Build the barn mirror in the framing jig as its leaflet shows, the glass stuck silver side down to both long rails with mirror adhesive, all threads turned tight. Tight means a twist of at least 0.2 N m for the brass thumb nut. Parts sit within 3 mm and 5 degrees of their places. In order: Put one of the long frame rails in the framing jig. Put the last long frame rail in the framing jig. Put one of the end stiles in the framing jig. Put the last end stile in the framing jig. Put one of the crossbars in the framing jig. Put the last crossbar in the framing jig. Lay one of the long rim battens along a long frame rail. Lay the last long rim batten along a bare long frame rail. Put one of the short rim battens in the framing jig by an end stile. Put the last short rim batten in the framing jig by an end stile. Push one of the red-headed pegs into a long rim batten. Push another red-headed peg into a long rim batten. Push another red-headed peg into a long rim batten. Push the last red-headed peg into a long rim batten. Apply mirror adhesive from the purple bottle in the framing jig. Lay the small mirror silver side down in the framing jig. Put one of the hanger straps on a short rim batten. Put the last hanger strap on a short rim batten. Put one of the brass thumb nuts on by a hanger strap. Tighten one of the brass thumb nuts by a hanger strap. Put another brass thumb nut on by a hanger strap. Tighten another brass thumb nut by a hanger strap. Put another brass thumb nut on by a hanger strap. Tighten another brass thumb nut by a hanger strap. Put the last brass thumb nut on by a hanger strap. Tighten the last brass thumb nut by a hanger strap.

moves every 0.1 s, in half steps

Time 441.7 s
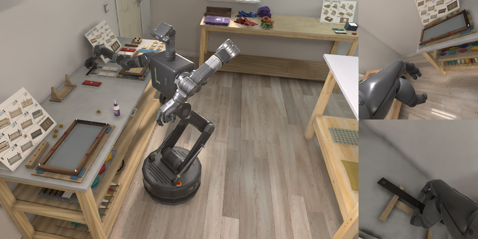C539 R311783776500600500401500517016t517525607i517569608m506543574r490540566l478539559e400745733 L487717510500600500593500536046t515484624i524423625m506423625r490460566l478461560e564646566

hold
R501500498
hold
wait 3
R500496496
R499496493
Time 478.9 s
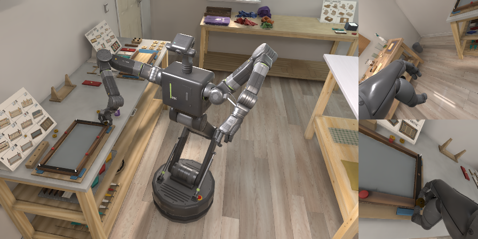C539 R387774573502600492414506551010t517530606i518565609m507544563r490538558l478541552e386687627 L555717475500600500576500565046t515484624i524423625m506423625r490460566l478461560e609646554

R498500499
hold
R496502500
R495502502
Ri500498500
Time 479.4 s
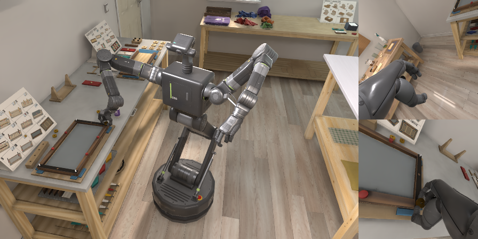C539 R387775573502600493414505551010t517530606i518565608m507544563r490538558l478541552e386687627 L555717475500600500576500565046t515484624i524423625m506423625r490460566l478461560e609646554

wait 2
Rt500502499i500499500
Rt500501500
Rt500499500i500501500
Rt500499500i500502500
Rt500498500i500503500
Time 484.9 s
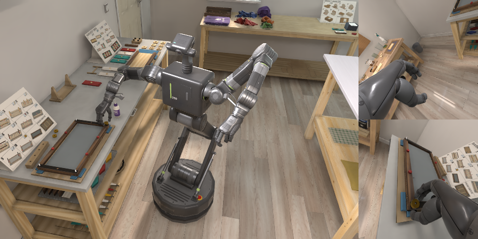C539 R387769574503600493442496419034t515521625i524571625m506570625r490540566l479539559e405736674 L555717475500600500576500565046t515484624i524423625m506423625r490460566l478461560e609646554

R498500499498406508500t500502500i500499500m500499500r500500499
R499500497497406507500t500504500i500498500m500499500
R499500497497404507500t500499500i500500501m500501500r500500501
R497498497497402507500t500499500m500501500
R499498497498398508500
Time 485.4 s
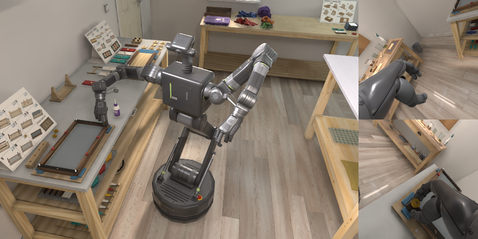C539 R387769574502600493525493403031t515524624i524570626m506570625r490540566l479539559e403733673 L555717475500600500576500565046t515484624i524423625m506423625r490460566l478461560e608646554

R501498498497394507500e440412448
R500498500497394505500
R500500500499394506500
R499496497497406507500e457370403
R503498495498442504500
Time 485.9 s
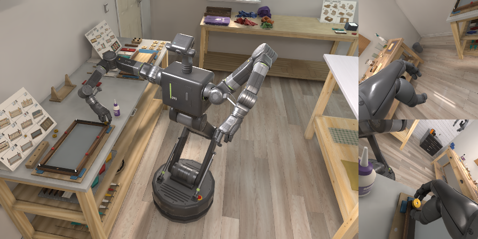C539 R386769574502600493591495460031t515524624i524570626m506570625r490540567l479539559e389702654 L555717475500600500576500565046t515484624i524423625m506423625r490460566l478461560e608646555

R503500495498480499500
hold
R499500502500500500500
hold
Ri500497499
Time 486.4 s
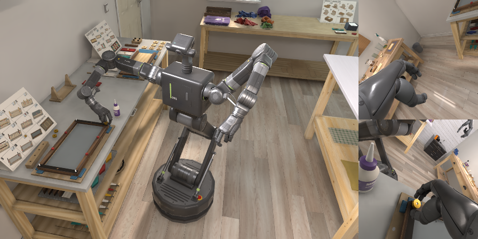C539 R387769574503600493593495463031t515524624i524570626m506570625r490540567l479539559e388700650 L555717475500600500576500565046t515484624i524423625m506423625r490460566l478461560e608646554

R502500496505502503500t500505500i500493499m500495500
R504500495513504506500
R505500494514508504500t500505500i500496500m500495500
R503500495508516502500t500504500m500501500
R498500499502540501500t500504499m500498499r500500499
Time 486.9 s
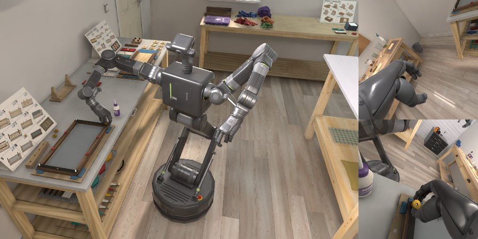C539 R387769574500600501589501454021t515529625i524563625m506566625r490540567l479539559e388697649 L555717475500600500576500565046t515484624i524423625m506423625r490460566l478461560e608646554

R497500501499572502500t501516495i499493498m499493497r500500497l500500498
R502500501500592500500t501514495e542648596
R502500496500600500500t502513496i498491497m500491497r500500497l501500497
R499498497500606500500t503518493i498490496m500490496r500500497
R499498497500606500500t504521492i498489496m500488495r500500497l501500498
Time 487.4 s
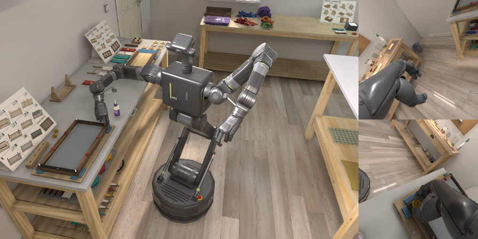C539 R387770574500600500522500403017t515532623i524563625m506565625r490540562l479539556e399729668 L555717476500600500576500565046t515484624i524423625m506423625r490460566l478461560e609646554

R499498497500604500500t504525490i498487495m499487494r500500497l500500498
R497498497502602501500t503527489i497485495m500485494r500500497l500500498
R496498498502602501500t503526489m500486494l500500498
R496498498500596500500t503527489i497484494m500485494r500501497l500501498
R496498498500590500500t503525490i498484494m499486494l500501498
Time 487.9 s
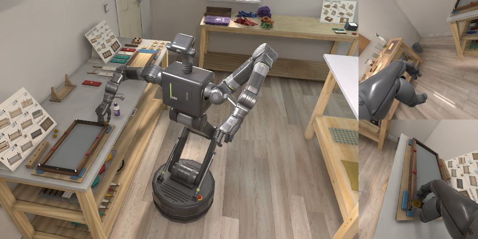C539 R388770574501600500438501422016t515532623i524562625m506564624r490540558l479540553e403735671 L555717475500600500576500565046t515484624i524423625m506423625r490460566l478461560e608646554

R496498498500580500500t502523491i498485495m499487495
R496498498500566500500t502521493i498487496m500489496r499501499l500501499
R496498500500556500500t502519494i497489497m500491497
R495498502502552501500t501517494i497490496m500492497r500502499l500501499e455342435
R497498503503554499500t501515495i498492497m500494497
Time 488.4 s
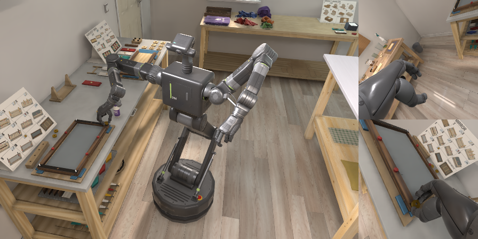C539 R387769574500600499406500467016t517531624i524562625m505562624r490542556l478542551e391709660 L555717475500600500576500565046t515484624i524423625m506423625r490460566l478461560e608646554

R497498501503570499500t499512497i498493498m501497499
R497498501501588498500t498512497
R497500501500600500500t498514496i498491497m500496499
R497500501503604499500t498513496i499493498
R499498502503574499500t499511497i499495498m500497499
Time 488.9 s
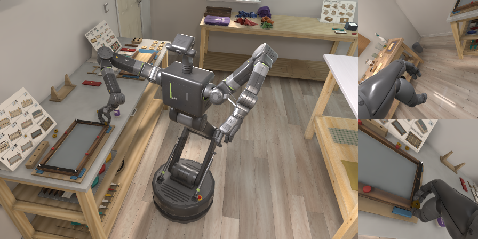C539 R387769573500600499411500546017t515530624i524561625m506563625r490543556l478542551e387684628 L555717475500600500576500565046t515484624i524423625m506423625r490460566l478461560e608646554

R499498502501532498500t500510497m500498499
hold
hold
R499498502500500500500t502514496i499495498m500496498
hold
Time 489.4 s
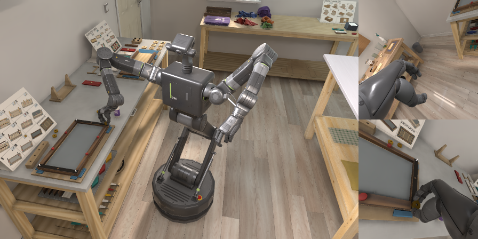C539 R387769573499600499414500551017t514529624i524561625m506563625r490543556l478542551e387683625 L555717475500600500576500565046t515484624i524423625m506423625r490460566l478461560e608646554

Rm500497499
hold
Rt502513496
R499498502501500498500t501506498i499498499m500498499
R501500503501498498500t500499500i500501500m500500499
R501500503502492496500m500501500
R501500503502486496500t500499500i500502500m500502500
R500500500501460498500t500498500i500502500m500503500
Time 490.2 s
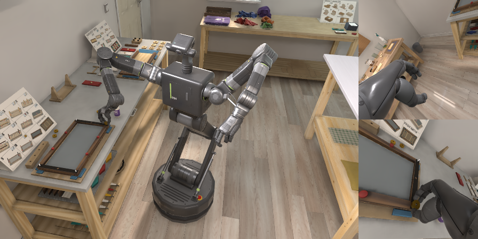C539 R387769574500600499411500546021t515527624i524563625m506564625r490543556l478542551e387683626 L555717475500600500576500565046t515484624i524423625m506423625r490460566l478461560e608646554

R500500500500424500500t500497500i500503500m500504500
R500498500500406500500t500496500i500505501m500504501r500498503l500499501
R501498503500412500500t500498500r500498506l500498505
R499500502499420502500i500503500m500502500r500498506l500499504
R501500498499432502500r500500503l501499506
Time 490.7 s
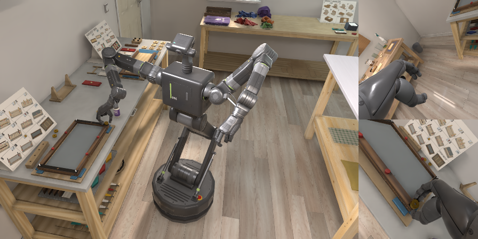C539 R387769574500600500403500476030t515524624i524569625m506569625r490540561l478540555e389697653 L555717475500600500576500565046t515484624i524423625m506423625r490460566l478461560e609646554

R503500495499444502500i500501500r500500502e536682589
R503502495500452500500r500500502l501499503
R498504499502456501500
R498500499502456501500r500500502l500500501
R500500500502440501500
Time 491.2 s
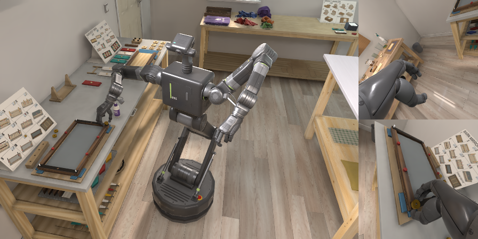C539 R387769574500600500423500436031t515524624i524570625m506570625r491540564l479539559e399731668 L555717475500600500576500565046t515484624i524423625m506423625r490460566l478461560e609646554

R500500500500420500500r500500502
R498500499499406502500
R498498499499404502500e503472517
R499498497499404502500
R499500497499402502500
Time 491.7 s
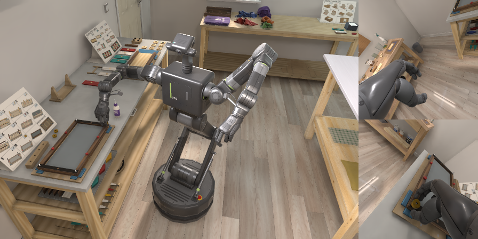C539 R387769574499600500494500400031t515524624i524570625m506570625r491540566l479539559e403732673 L555717475500600500576500565046t515484624i524423625m506423625r490460566l478461560e608646554

R499500497499400502500
R499498497502394501500
R499498497502390501500
R498498499500390500500e444354411
R500498500500396500500
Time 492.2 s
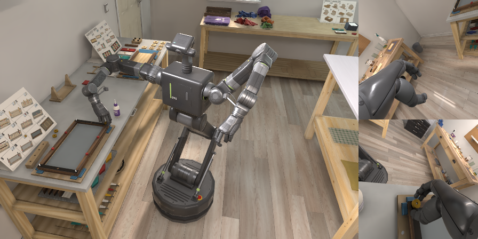C539 R386769574498600499578501437031t515524624i524570625m506570625r491540566l479539559e390707658 L554717475500600500576500565046t515484624i524423625m506423625r490460566l478461560e608646554

R505500494498434499500
R503498495498476499500
hold
hold
hold
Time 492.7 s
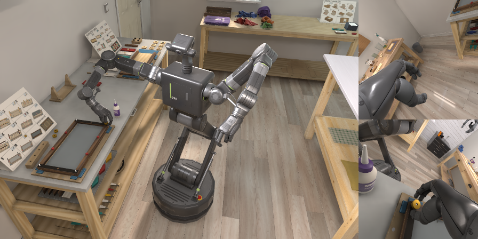C539 R387769574499600498593500463031t515524624i524570625m506570625r491540566l479539559e388698649 L555717475500600500576500565046t515484624i524423625m506423625r490460566l478461560e608646554

hold
R499498497503502499500t500505500i500495500m501496500
R499498497504506500500
R499500497503512499500t500505500i500495500m500496500
R499500497501524498500t500504500i500496500m500496500
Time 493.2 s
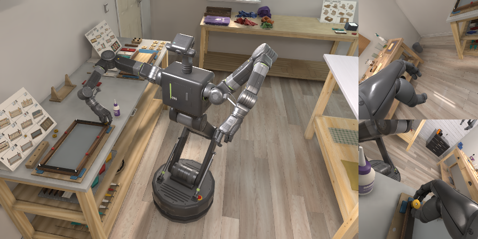C539 R387769574500600500591500458022t515528624i524565625m507566625r491540566l479539559e388698649 L555717475500600500576500565046t515484624i524423625m506423625r490460566l478461560e608646554

R499498502502554501500t501506498i499497499m500498499r500500499
R500500500502586501500t502515495i498492497m500494497r500500497l500500498
R501500498500600500500t502519493i498489496m499491496l501500497e549646591
R500498496498604499500t503521492i498487496m499489496r500500497e555634572
R499498497500604500500t504527489i497485495m499487495r500500497l501501497
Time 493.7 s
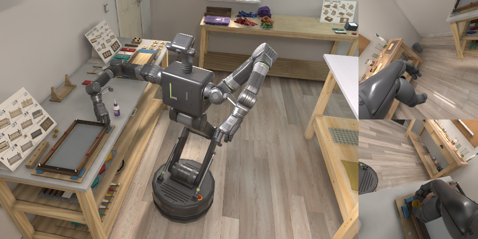C539 R387770574500600500541500409016t515532623i524563625m506564624r491540563l479539557e397724667 L555717476500600500576500565046t515484624i524423625m506423625r490460566l478461560e609646554

R499498497500602500500t504530487i497484494m500486494
R498498495502600501500t504529488r499500497l500500498e532544526
R497498497502598501500t503528488m500488494r499500497l500500498
R497498497499596502500t503525490i497487495m499489495l500500498
R497498497499592502500t502522491i497488496m499491496r500501498l500501498
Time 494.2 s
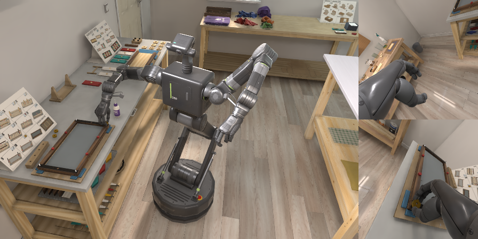C539 R387770574501600500454500411016t515532623i524563625m506563624r490540559l479540553e404734672 L555717475500600500576500565046t515484624i524423625m506423625r490460566l478461560e608646554

R497498497500588500500t502520493i498489497m500492497r500501498
R497498497500580500500t502519493l500501499
R497498497500568500500i498490496m501493497r500501499l500501499
R496498498502560501500t502517494i498491497
R495496502503564499500t502516495m500494498r500502499
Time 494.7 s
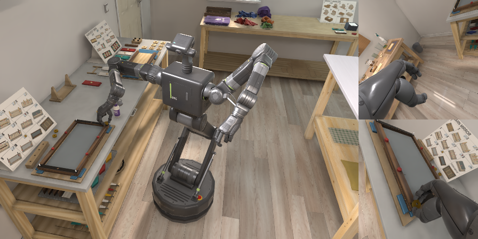C539 R387770574500600499408500460017t514531623i524562625m506564624r490541557l478542551e392710660 L555717475500600500576500565046t515484624i524423625m506423625r490460566l478461560e608646554

R495496502503578499500t502518494m500493497
R496498498502590501500t501520493i498490496
R496498498502600501500
R496498500501604498500
R497498501501574498500t503523492i498489497m499492497
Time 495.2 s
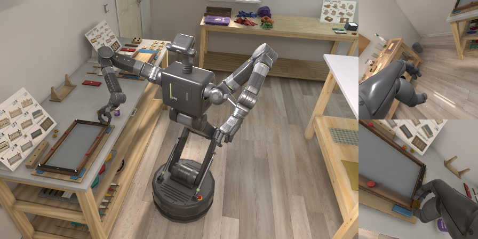C539 R387770573500600499407500538017t514531624i524562625m506563624r490543556l478542551e387684629 L555717475500600500576500565046t515484624i524423625m506423625r490460566l478461560e608646554

R499498502503534499500t503524491m499491496
Ri498489496
Rt503523492i498489496
Rt503519494i498491497m500493498
Rt501508498i499496499m500497499
R497498501500498500500t500500499i500501500m500501500
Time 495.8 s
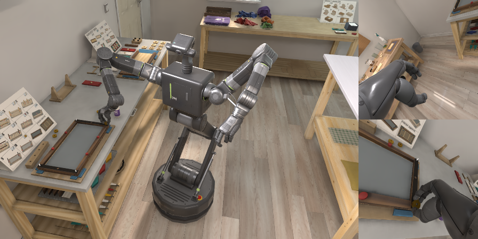C539 R387770573500600499414500551017t514531624i524562625m505563624r490543556l478542551e387683624 L555717475500600500576500565046t515484624i524423625m506423625r490460566l478461560e608646554

R499498502500492500500t500499500i500501500
R499498502501484498500t500499500i500502500m500502500
R499498502503452499500t500499500i500502500m500503500
R499500502502418501500t500497500i500504500m500504500e499530588
R500500500500406500500m500502500
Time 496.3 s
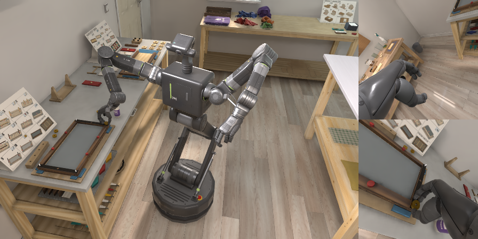C539 R387769574500600500402500519025t514526624i524566625m505567624r490543556l478542551e387685634 L555717475500600500576500565046t515484624i524423625m506423625r490460566l478461560e608646554

R499500502500412500500t499498499
R499498502499422502500t500499500i500502500r500499502l500499501
R501500498499434502500i500502500m500501500r500497503l500500503
R503502495500442500500t501499501m501502501r500498506l500499503e541686583
R503502495500448500500r500499504l501498506
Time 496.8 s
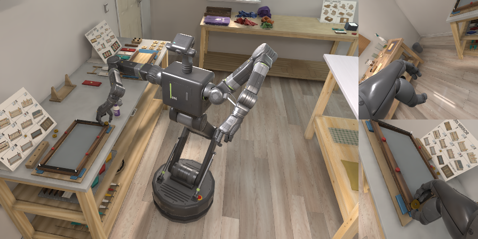C539 R387769574500600499412500453030t514524624i524569625m506569625r490540560l478541554e393718663 L555717476500600500576500565046t515484624i524423625m506423625r490460566l478461560e609646554

R498502499502450501500
R498500499501438503500m500501500r500500502l500500503
R500500500499420502500r500500502l500500502
R500500500500408500500r500500502e530518531
R498500499499404502500r500500502e505470518
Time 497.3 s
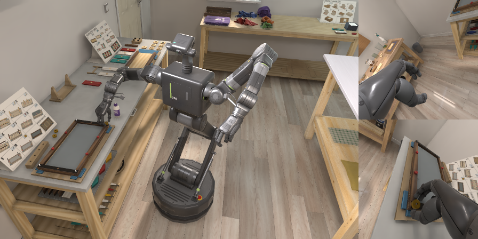C539 R387770574500600499449499414031t515524624i524570625m506570625r490540564l478539559e404736672 L555717475500600500576500565046t515484624i524423625m506423625r490460566l478461560e609646554

R497498497499404502500r500500502
R499498497499402502500
R499498497500400500500
R499500497502396501500
R501500498502392501500
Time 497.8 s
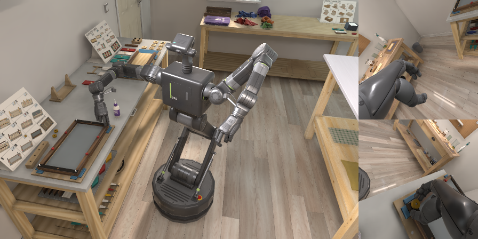C539 R387770574499600499544500410031t515524624i524570625m506570625r490540566l479539559e397723667 L555717475500600500576500565046t515484624i524423625m506423625r490460566l478461560e608646554

R500498500500390500500e444358415
R498496499500392500500
R503498495498424499500
R503498495498468499500
hold
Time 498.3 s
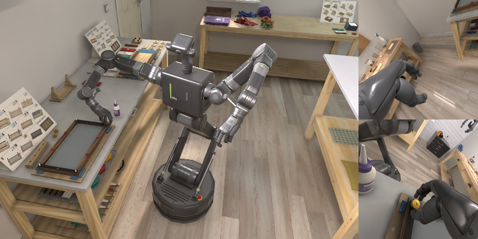C539 R387769573500600498593500463031t515524624i524570625m506570625r490540566l479539559e388698648 L555717475500600500576500565046t515484624i524423625m506423625r490460566l478461560e608646554

R500500500500500500500
R500500500
Rt500502500i500499500m500499500
R501500498502502501500t500506500i500496500m500495500
R501500498504504500500i500496500
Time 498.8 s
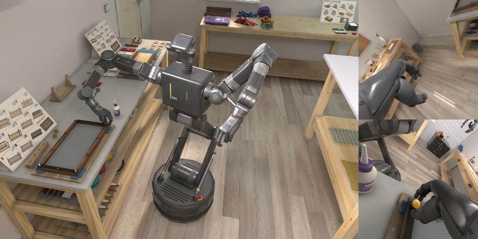C539 R387770574500600499593500462027t515526625i524568625m506568625r490540566l479539559e388698648 L555717475500600500576500565046t515484624i524423625m506423625r490460566l478461560e609646554

R501500498503510499500t500505500i500495500m500495500
R501500498501520498500t500502500i499499500m500499500
R500500500500548500500t501513496i499495499m500495498r500500499l500500499
R499500502502580501500t503525490i498489496m500489495r500500497l501500497
R503498499500600500500t504528488i498486495m499487494e546642596
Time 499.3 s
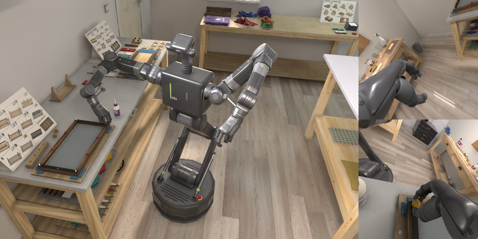C539 R387770574500600501574501433017t514532624i524565625m506564625r490540564l479539558e391708659 L555717475500600500576500565046t515484624i524423625m506423625r490460566l478461560e609646554

R503498497500604500500t505525490r500500497l501501497
R500498500500604500500t505528489i498486495m499487495r500500497
R499498497499602502500t505527489i498485495r500500497l500500498
R499498497502600501500t504525490i497486495m500488495r500500497l500500498
R499498497500598500500t504522492i497488496m501489496l500500498e520528509
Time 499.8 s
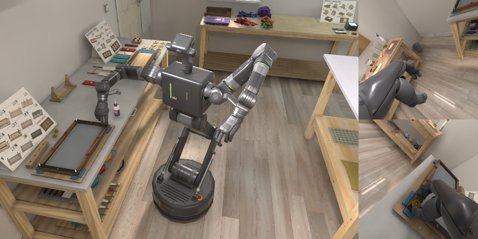C539 R387770574500600500499500400015t515533623i525564625m505563624r490540560l479540555e403732673 L555717475500600500576500565046t515484624i524423625m506423625r490460566l478461560e608646554

R497498497500594500500t503519493m501491496r500501497l500501498
R497498497500592500500t502518494i498489497m500491497l500501498
R499498497500590500500t502517494i498490497m500492497
R499498497500582500500t502516494i498491497m500493497r499501499l500501499
R497498497500574500500t502515495m500494497l500501499
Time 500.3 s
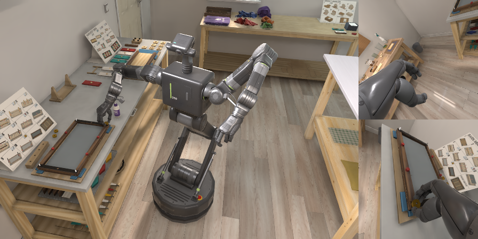C539 R388770574501600500421500439017t515532624i524564625m506563625r490541557l478541552e398727668 L555717475500600500576500565046t515484624i524423625m506423625r490460566l478461560e608646554

R496498498502566501500r499502499
R496496500502566501500t503520493i499490497m500492497e457320403
R497496501500580500500t503524491i498488496m500491496
R499498497500590500500t502525491
R497498497501600498500m499493497
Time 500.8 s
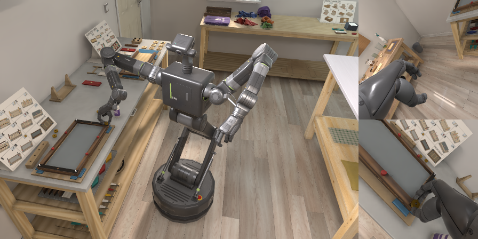C539 R387770574500600500400500502016t515531624i524564625m507561624r490543556l478542551e388689641 L555717475500600500576500565046t515484624i524423625m506423625r490460566l478461560e608646555

R497498497501604498500t502524491
R499498497501576498500t503523492i499489497m500494498
R498498499t504521493i499490497
Rt505519494i499491497m500494498
R498498499498502499500t505517495i498493498m500495498
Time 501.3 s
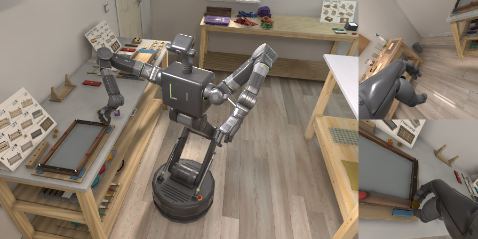C539 R387770574500600500414500551016t513531624i524563625m506562624r490543556l478542551e387683624 L555717475500600500576500565046t515484624i524423625m506423625r490460566l478461560e608646555

Rt505516495i498494498m500496499
Rt504515496m500497499
R498500499501500498500t503512497i499495499m500498499
R498500499501498498500t501505499i500498500m500499500
R498500499499496497500t500500499i501500500m500500499
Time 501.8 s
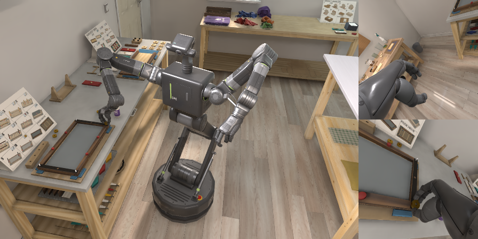C539 R387770574499600500414499551018t514530624i523563625m506562624r490543556l478542551e387683624 L555717475500600500576500565046t515484624i524423625m506423625r490460566l478461560e608646555

R498500499499492497500t500499500i500501500m500501500
R498500499501484498500t500499500i500502500m500502500
R499500497501454498500t500499500i500503500m500503500
R500500500501418498500t500496500i500505500m500505500
R502500501500404500500t501496500m500505501r500497503l500500503
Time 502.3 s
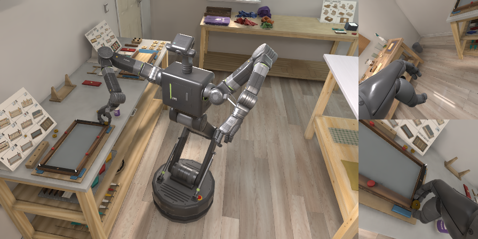C539 R387770573500600500404500528024t514527624i524566625m506565624r490543556l478542551e387685634 L555717475500600500576500565046t515484624i524423625m506423625r490460566l478461560e608646554

R501498503500410500500m500504501r500498506l500499504
R499498502500418500500t501499500i500501500r500499505l501498506e521624637
R502500496500430500500r500500503l501499503
R503502495500442500500m500501500r500500502l500500502e541684583
R502502496500448500500r500500502l500500502
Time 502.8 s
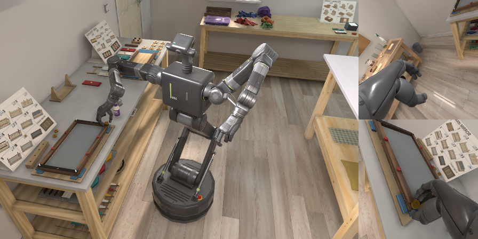C539 R387769574500600500413500451031t515523624i524569625m506570625r490540562l478540557e394719663 L555717476500600500576500565046t515484624i524423625m506423625r490460566l478461560e609646554

R498502499502448501500r500500502
R498500499501434503500r500500502e545566536
R501500498499418502500r500500502l500499501
R500500500500410500500e525510527
R498498499500404500500l501499501e502470514
